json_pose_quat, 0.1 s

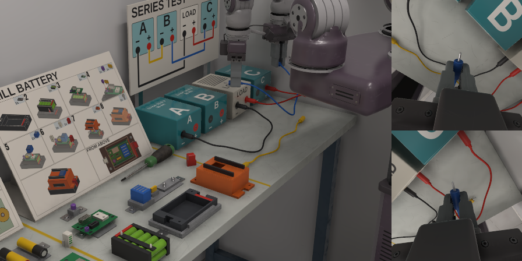R 446 -152 161, -1 0 -100, -30 -95 0, 12. L 389 96 169, -1 1 -100, 68 -73 -1, 12. Base. Camera -736 1294 744, 67 -62 -40, -68 -74 1
{"right": {"position": [0.446, -0.152, 0.161], "rotation": [0.001, -0.988, 0.151, 0.006], "gripper": 0.012}, "left": {"position": [0.389, 0.096, 0.169], "rotation": [0.006, -0.931, -0.365, 0.003], "gripper": 0.012}, "base": [0.000, 0.000, 0.000]}

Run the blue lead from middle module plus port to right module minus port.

{"right": {"position": [0.459, -0.154, 0.127], "rotation": [0.001, -0.998, 0.068, 0.006], "gripper": 0.000}, "left": {"position": [0.410, 0.066, 0.144], "rotation": [0.001, -0.959, -0.283, 0.003], "gripper": 0.000}}
